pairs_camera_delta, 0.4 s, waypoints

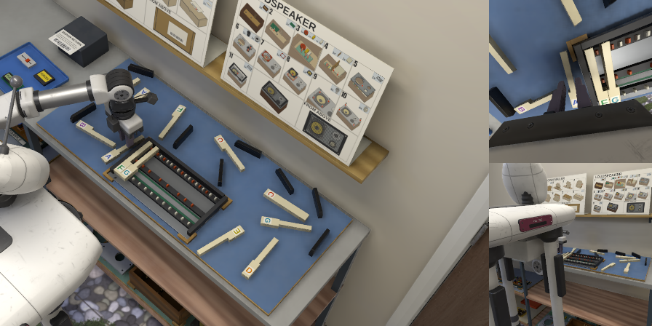R -330 -66 1775, -7 58 81, 67 63 -39, 19. Base. Camera 1480, 7 -58 -81

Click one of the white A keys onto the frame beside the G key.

position x=-3 y=+13 z=+17 rotation rx=+0.0 ry=-0.1 rz=+0.0 grip=+3 | base forward=+0 left=+0 turn_left=+0.0
